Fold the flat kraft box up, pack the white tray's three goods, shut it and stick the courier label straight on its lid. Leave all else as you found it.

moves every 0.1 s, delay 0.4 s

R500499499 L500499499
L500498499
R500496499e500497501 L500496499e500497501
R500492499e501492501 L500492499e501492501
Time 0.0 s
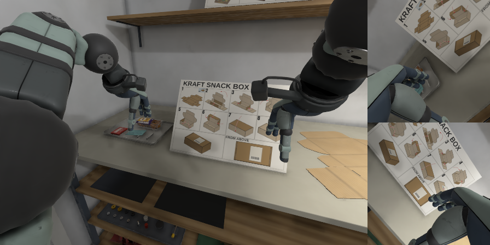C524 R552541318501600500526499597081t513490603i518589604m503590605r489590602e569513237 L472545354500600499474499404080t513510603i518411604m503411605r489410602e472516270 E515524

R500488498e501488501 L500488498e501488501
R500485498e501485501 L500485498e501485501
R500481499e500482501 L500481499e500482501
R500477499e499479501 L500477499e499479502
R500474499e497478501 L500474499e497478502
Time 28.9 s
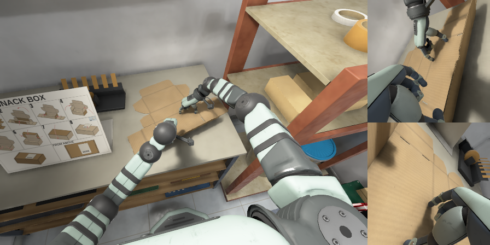C555 R510662380500600501400500496046t514499604i512580605m505537561r491534555e552585320 L492647336496600503495503400029t513489590i513433591m505463562r491466556e443633263 E487555

L489518492502501502500
L494524497
L497526501
L498525503500501499500
L492518510503503497500
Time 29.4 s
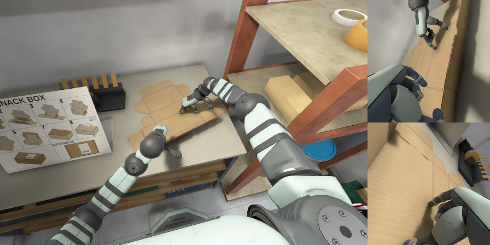C555 R510662380500600501400500496046t514499604i512579605m505537561r491534555e552585320 L481648329489599507490506401029t513489590i513433591m505463562r491466556e432635255 E487555

L486510517505505494500
L487504522504509493500e519513484
L494502524503514493500e507501505
L501501526501517493500e493487527
L507500527498518492500t501500500e490479538
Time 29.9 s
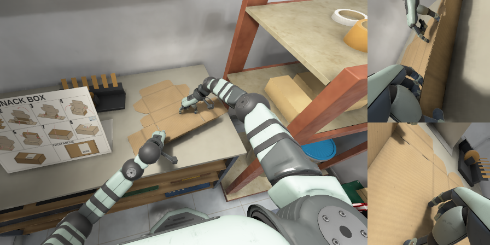C555 R510662380500600501400500496046t513499604i512579605m505537561r491534555e552585320 L478660330490599510488509401029t513489590i513433591m505463562r491466556e425635251 E487555

L515500525496519492500e494475541
L522500521495519492500e498472542
L526500515493519494500e502470542
L529500509491519495500e508469541
L532500503491518497500t502497499e512468538
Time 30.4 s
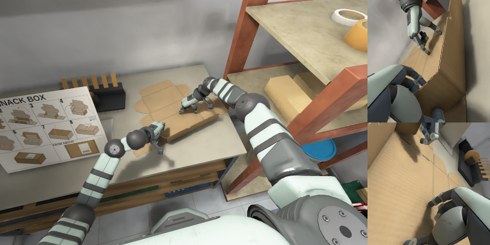C555 R510662380500600501400500496046t513499604i512579605m505537561r491534555e552585320 L477661344509599513463515408029t513489591i513433591m505463562r491466556e427633256 E487555

L530501496491517499500t502497499e514468533
L524501492492515501500e515472527
L518501491493512502500e515477521
L511501493495508502500e511484514
L505501497e505492506
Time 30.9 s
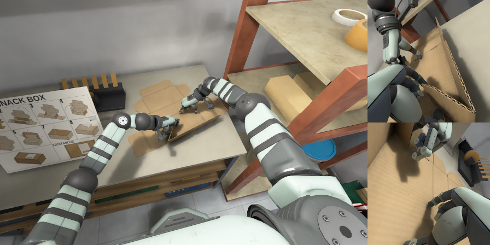C555 R510662380500600501400500495047t513499604i513579605m505537561r491534555e552585320 L492662348519598493435508424029t513489590i513433591m505463563r491466556e429618277 E487555

hold
Lt500501500
L492498504503495499500
L481494509507488498500
L473488509510483498500t499501500e466510481
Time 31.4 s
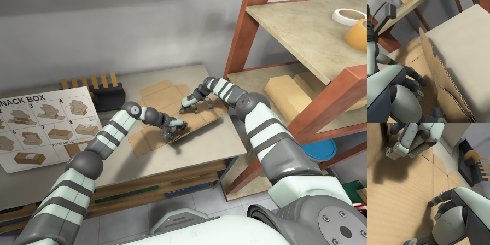C555 R510662380500600501400500495047t513499604i513579605m505537561r491534555e552584320 L499662345516597482424500435027t514488590i513433591m505463563r491466556e434607286 E487555

L471480505510482499500
L473473499509483501500
L475466496507485503500e471490490
L472474501507490507500e476483496
L466490512507496512500e484485499
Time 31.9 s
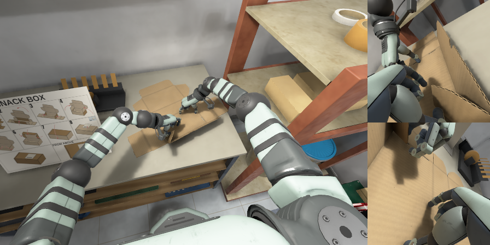C555 R510662380500600501400500495047t513499604i513579605m505537561r491534555e552584320 L490658349519598495437509423028t513489590i513433591m505463563r491466556e426611281 E487555

L462505519507501515500
L460510523507503516500
L461513524507504515500
L461514524508505515500
L466517521507505514500e499499500
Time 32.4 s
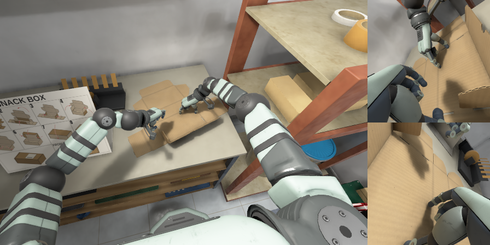C555 R510662380500600501400500495047t513499604i512579605m505537561r491534555e552585320 L474648352506599512450514414028t513489590i513433591m505463563r491466556e412607276 E487555

L474520517505503511500
L485522510503502507500
L493521505
L499520502
L502521501
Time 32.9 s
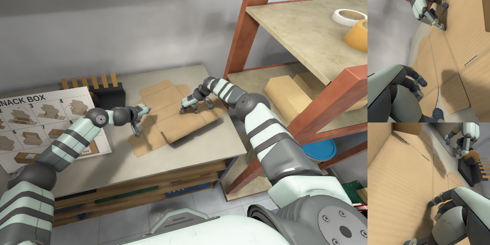C555 R510662380500600501400500495047t513499604i513579605m505537561r491534555e553585320 L453655364482595525440509420028t513489590i513433591m505463563r491466556e408602276 E487555

L502516500
L501507500
hold
hold
L505502502501500500500
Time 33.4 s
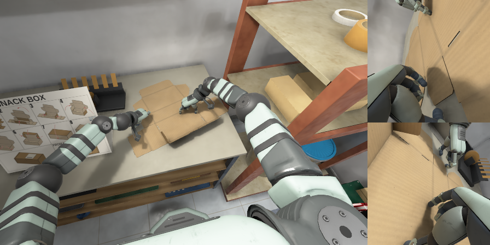C555 R510662380500600501400500495047t513499604i513579605m505537561r491534555e552585320 L450667366478594527439508421028t513489590i513433591m505463563r491466556e411605276 E487555

L509502503502500499500t501501500e507507500
L512502504503501498500
L511502503503501498500
L508501502502501498500t503500500
L506500501502501498500
L505498501502501498500
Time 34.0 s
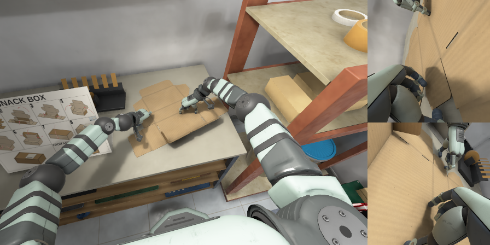C555 R510662380500600501400500495047t513499604i513579605m505537561r491534555e552585320 L452667367478593529439510421028t512489590i513433591m505463563r491466556e412607276 E487555

L506496500503501497500t505497500
L506490499507503494500
L507483499512506491500t505496499
L509479499514507490500
L511479500514506490500t504495498
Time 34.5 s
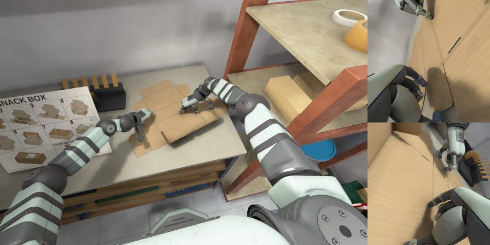C555 R511662380500600501400500495047t513498604i512578605m505537561r491534555e553585321 L454666368481593532438514423030t511491591i513433591m505463563r491466556e413608276 E487555

L514480502513506490500
L515483503512506491500t504496498e501510493
L516486505510505492500
L517491506507503494500t503499499
L518494511501500499500
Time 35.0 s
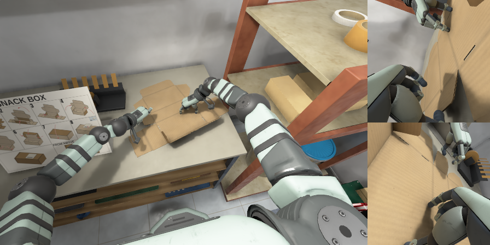C555 R511662380500600501400500496048t513497604i512578605m505537561r491534555e553585320 L456658369496586551435537433030t513490591i513433591m505463563r491466556e407609269 E487555

L517500514494497504500t500501500
L516504515489495508500t499502500
L515508512486493510500t498502500
L514510510485493511500t498502500
L512511510485493511500t498502500
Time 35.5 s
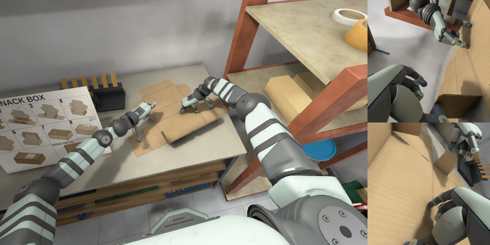C555 R510662380500600501400500495048t513497604i512578605m505537561r491534555e553584320 L462652371509578562436552444025t516486590i513433591m505463563r491466556e409612269 E487555

L513514511485493511500
L514517510486493510500t499502500
L512518508490495507500
L509516506494497504500
L505510503497499502500
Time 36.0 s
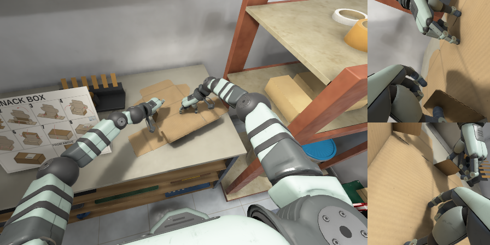C555 R510662380500600501400500496048t513497604i512578605m505537561r491534555e553584320 L469656378491590543436528428027t514488590i513433591m505463563r491466556e421605283 E487555

hold
hold
L498498499
L491489495498499502500e492499499
L484478490496498503500e482495498
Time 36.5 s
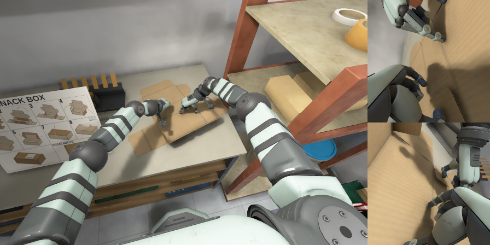C555 R510662380500600501400500495048t513498604i512578605m505537561r491534555e552584320 L475665381475594524441505420029t513490591i513433591m505463563r491466556e440600291 E487555

L480472487498499502500e473494496
L479470487501500499500t500499500e468495493
L477472486502501498500e466498489
L474474484503502498500
L468482480502501498500
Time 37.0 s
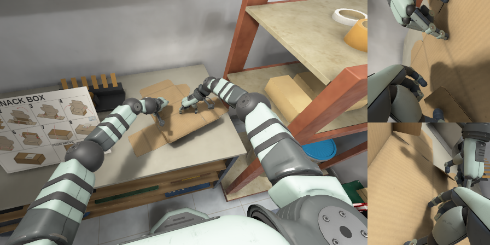C555 R510662380500600501400500495048t513498604i512579605m505537561r491534555e552584320 L471660379473594521442501419029t513490591i513433591m505463563r491466556e435600290 E487555

L464489478
L475495485500500499500
L491498495
hold
hold
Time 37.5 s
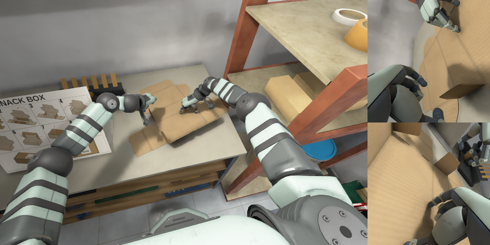C555 R510662380500600501400500495048t513498604i512578605m505537561r491534555e552584320 L458646371475594525440506420028t513489591i513433591m505463563r491466556e416598283 E487555

L501500500
hold
L497504490e496507493
L492511472499499498500e484514479
L488517459499498497500e475516469
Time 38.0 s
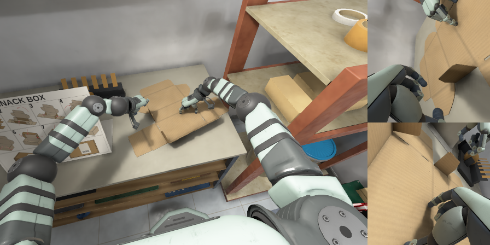C555 R510662380500600501400500495048t513497604i512578605m505537561r491534555e553584320 L452645368476594525440507420028t513489591i513433591m505463563r491466556e410598280 E487555

L486518455499498496500e473513465
L487519455498498496500e475510464
L487519456498498497500e478507463
L490520463499498497500
L493521473499498498500
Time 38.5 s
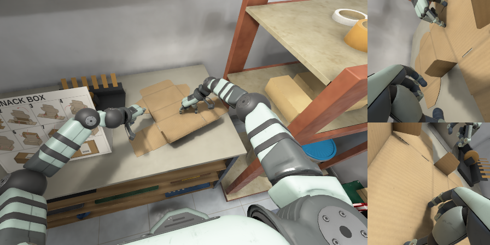C555 R511662380500600501400500496048t513497604i512578605m505537561r491534555e553584320 L449650355478595524442508419028t513489591i513433591m505463563r491466556e404602272 E487555

L496522485499499499500
L498522494
L501519500
L504514502501501499500
L508508504503501498500e505509499
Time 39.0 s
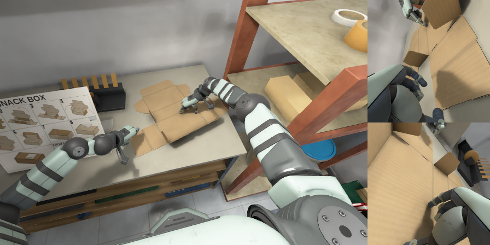C555 R511662380500600501400500496048t513497604i512578605m505537561r491534555e553585320 L443660337482596521446508417028t513489591i513433591m505463563r491466556e393606254 E487555

L510504504503501498500e506510499
L510500504506502496500t502501500
L506493501510504493500
L504486499514505491500t504500500
L504482499516505490500
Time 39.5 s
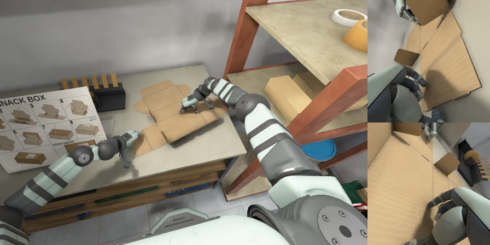C555 R511662380500600501400500496048t512497604i512578605m505537561r491534555e552585321 L444667337484596523445511417028t511488590i513433591m505463563r491466556e394609252 E487555

L506481499516505490500
L507480500516505490500
L510476502514504491500t503498499
L514471504511503493500
L519468508t503498499e503502506
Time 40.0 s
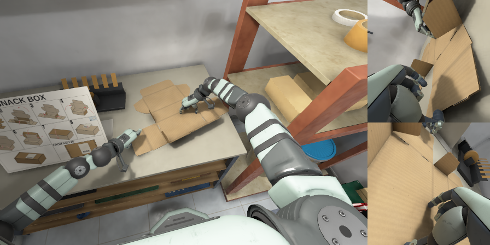C555 R511662380500600501400500496048t513497604i512578605m505537561r491534555e553585320 L447661338499590544443535426030t512490591i513433591m505463563r491466556e392610245 E487555

L523468512501500500500
L526470514498500501500
L528473515498500502500
L523480512t501501500
L512490506499499501500t500501500
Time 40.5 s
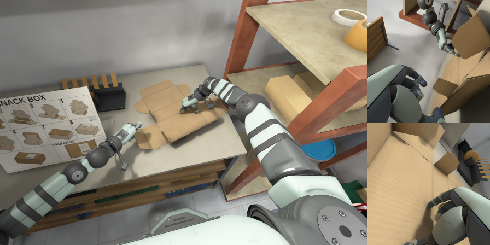C555 R511662380500600501400500496048t512497604i512578605m505537561r491534555e553585320 L453647341511580559444554437028t514488590i513433591m505463563r491466556e391610241 E487555

hold
Lt499501500
Lt499501500
L507496504t499501500
L519489512t499501500e513505518
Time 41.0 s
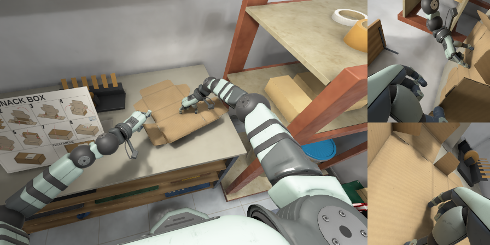C555 R510662380500600501400500495048t513497604i512578605m505537561r491534555e552585320 L463637346509582557443551435028t515488590i513433591m505463563r491466556e394609252 E487555

L528487517e520506526
L530490517t499500500e521505526
L528493515e521504523
L527495515e522504522
L512497507
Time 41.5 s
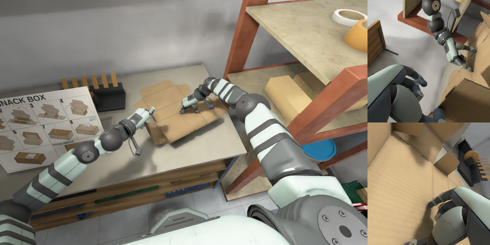C555 R511662380500600501400500496048t512497604i512578605m505537561r491534555e553585320 L468634349509582557443551435029t513490591i513433591m505463563r491466556e397610256 E487555

L487500493498500501500
L467500481496499502500t500499500
L459498477493498504500e473484481
L470499479489493504500
L490501482486486502500
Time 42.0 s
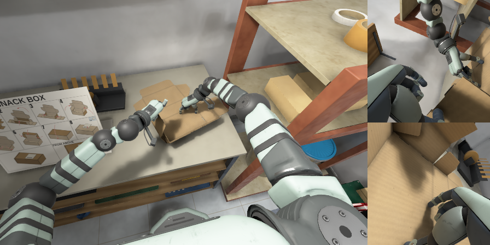C555 R510662380500600501400500495048t513497604i513578605m505537561r491534555e552585320 L478631355508582556443550435029t512490591i513433591m505463563r491466556e406612266 E487555

L511503485486481499500
L527506489488478496500e535509534
L529506493492480496500e542512533
L522504496495486497500e535507525
L514502498496491498500e527502520
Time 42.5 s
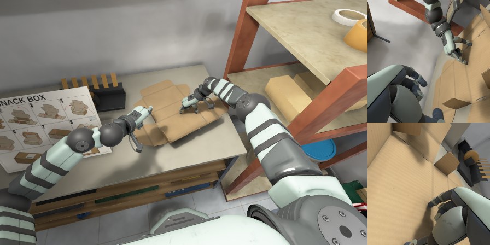C555 R511662380500600501400500496048t512497604i512578605m505537561r491534555e553585320 L465632344498591541452535420028t512489591i513433591m505463563r491466556e397605261 E487555

L511503498496492499500e526503518
L514501497497493498500e525496519
L522499496497495497500e515466530
L515502497497494498500e507433536
L509505497495489499500e517413539
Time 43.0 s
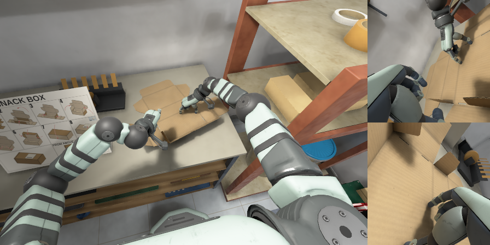C555 R510662380500600501400500495048t513497604i512578605m505537561r491534555e552585320 L475634340494595529477527407028t512489591i513433591m505463563r491466556e413609275 E487555

L511506496493485498500e538417533
L516505496493484497500e549433523
L522506495493482496500e557450513
L528506493492479495500e566464507
L532508493491477495500e566478501
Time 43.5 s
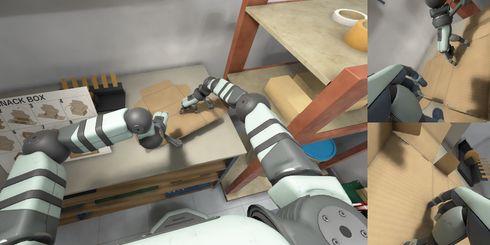C555 R511662380500600501400500495048t513497604i512578605m505537561r491534555e553585320 L483635339494597523490523403028t512489591i513433591m505463563r491466556e422586291 E487555

L533512493491476494500e561490496
L526519496493481495500e547501495
L512527500496490497500e530506496
L502525502498497499500e515504497
L499513501
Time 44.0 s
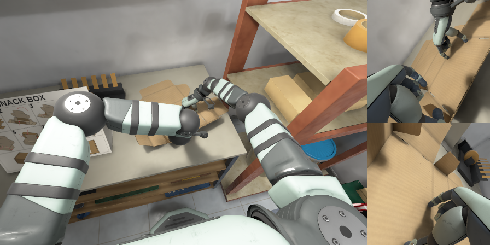C555 R510662380500600501400500495048t513498604i512579605m505537561r491534555e552585320 L498640335497600506529507405028t512489591i513433591m505463563r491466556e453561297 E487555

L499502500500500500500
hold
hold
L498509504
L497519508
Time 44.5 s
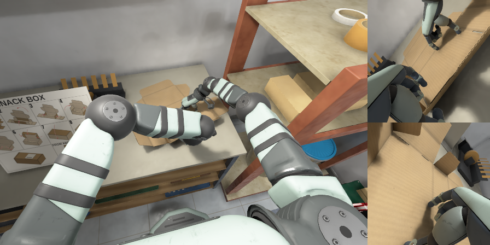C555 R510662380500600501400500495048t513498604i512579605m505537561r491534555e552584320 L503649335500600500543500409028t512489591i513433591m505463563r491466556e468561295 E487555

L496523510
L496521509
L497513506
hold
hold
L499500499500499500500
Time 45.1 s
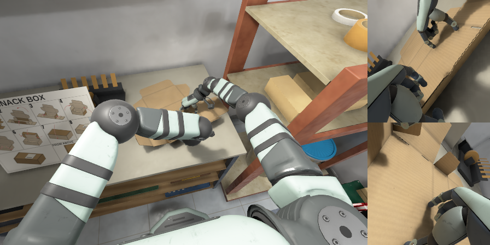C555 R510662380500600501400500495048t513498604i512579605m505537561r491534555e552584320 L502655337499600500542500409028t512489591i513433591m505463563r491466556e469566296 E487555

hold
hold
L499499500t501498500i500502500
L499499501t501495500i500505500
L498499502i501505500
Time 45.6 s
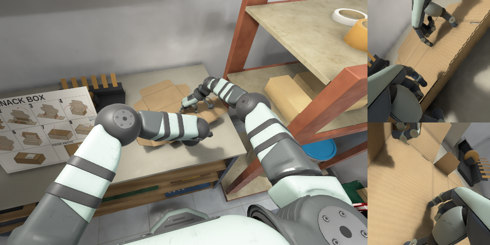C555 R510662380500600501400500495048t513498604i512579605m505537561r491534555e552584320 L502659339500600500543500410028t512489591i513433591m505463563r491466556e469568296 E487555

L498499502i501505500
L498499502i501505500
L498499501t500499500i500505500
L498499501t500499500i500505500
L498499501t500497500i500505500
L498499502t501496500i501505500
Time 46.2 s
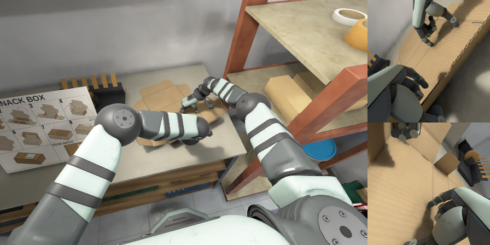C555 R510662380500600501400500495048t513498604i512579605m505537561r491534555e552584320 L501658340499600500543500410021t513484591i514438591m505463563r491466556e469568296 E487555

R501506496 L498499502t501496500i501505500
R501501497499501500500 L498499502t501496500i501505500
R502495499499503500500 Lt500496500i500505500
R502485500500503500500i500500501 L499499500t500496500i500505500
R501474500 Lt500496500i500505500
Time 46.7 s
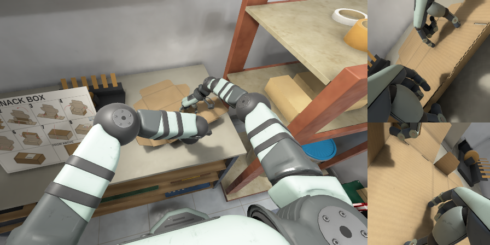C555 R510662380500600501400500495048t513498604i512579605m505537561r491534555e552584320 L501658340499600500543500410015t513482591i514444592m505463562r491466556e468568296 E487555

R500469498t500499500i500501500m500500502r500499501 Lt501496500i501505500
R500468498 Lt501496500i501505500
R499468498 Lt500496499i500505499
R499470499 Lt500496499i500503499
R499481498 Lt500496500
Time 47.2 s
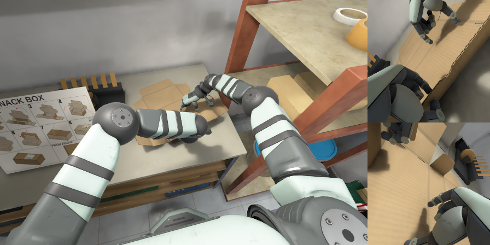C555 R511657380500600500400500499046t513500604i513579606m505537561r491534555e555578320 L500658340499600500543500410005t514476591i515452592m505463562r491466556e468567295 E487555

Lt500498499i500502499r500500499
R500499498 Lt501494496i502507496m500500498r500500498
R500499499 Lt501490494i502510493m500500497r500500497
Li502511493
Lt501489495m500500497r500500498
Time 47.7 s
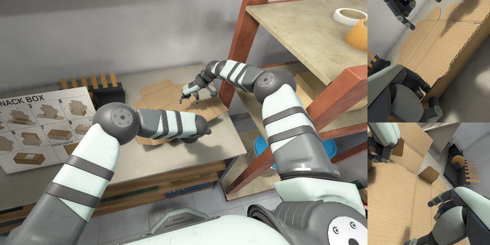C555 R511642380500600500400500499047t513499604i513580606m505537563r491533555e559566320 L500658341499600500543500410000t515471591i516456592m505463562r491466556e468567295 E487555

L497500497500502500500m500500497r500500498
L492500494500507500500r500500498
R499499498 L488500492500510500500m500500497r500500498
L486500490500511500500
L486501489499512499500m500500498r500500498
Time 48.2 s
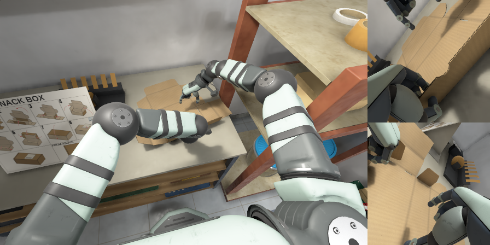C555 R511642380500600500400500499047t513499604i513580606m505537563r491533555e559566320 L500658341499600500543500410000t515470590i516458591m505463559r491466553e468567295 E487555

L486501490499512499500m500500498r500499498
L486501490499512500500
L486501490500512501500
L487501490500512500500m500499498r500499498
L486501490499512500500
